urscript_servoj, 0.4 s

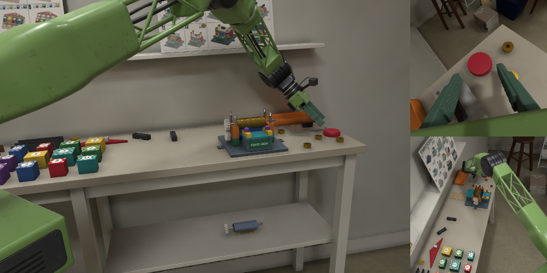R joints 4 67 64 -59 52 113, 1125 -236 51, 15 -69 -71, -98 -22 0, 63. Torso joints 681. Base. Camera -22 -498 382, 79 53 -32, 54 -84 -5
servoj([0.0686, 1.1666, 1.1209, -1.0311, 0.9050, 1.9728])
rq_move(100)
set_torso([0.681])
set_base([0.000, 0.000, 0.0000])

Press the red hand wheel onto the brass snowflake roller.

servoj([0.0881, 1.1901, 1.1021, -1.0425, 0.8892, 1.9701])
rq_move(98)
